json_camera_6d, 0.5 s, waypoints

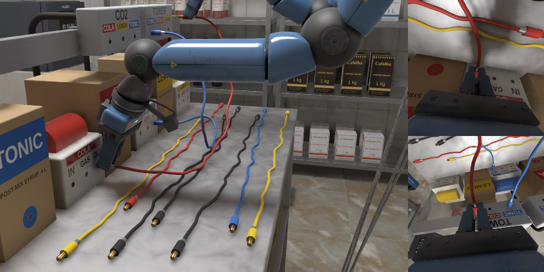R -36 -327 1128, -42 82 39, -26 30 -92, 12. L -194 50 846, -40 83 39, -26 30 -92, 12. Base. Camera 364, 0 -95 -31
{"right": {"position": [-0.036, -0.327, 1.128], "rotation": [0.870, 0.485, -0.083, -0.256, 0.301, -0.919], "gripper": 0.012}, "left": {"position": [-0.194, 0.050, 0.846], "rotation": [0.880, 0.466, -0.091, -0.256, 0.305, -0.917], "gripper": 0.012}, "base": [0.000, 0.000, 0.000]}

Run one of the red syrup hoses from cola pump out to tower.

{"right": {"position": [-0.040, -0.325, 1.130], "rotation": [0.873, 0.480, -0.086, -0.255, 0.301, -0.919], "gripper": 0.000}, "left": {"position": [-0.192, 0.051, 0.844], "rotation": [0.875, 0.476, -0.087, -0.255, 0.301, -0.919], "gripper": 0.000}, "base": [0.002, 0.000, -0.002]}
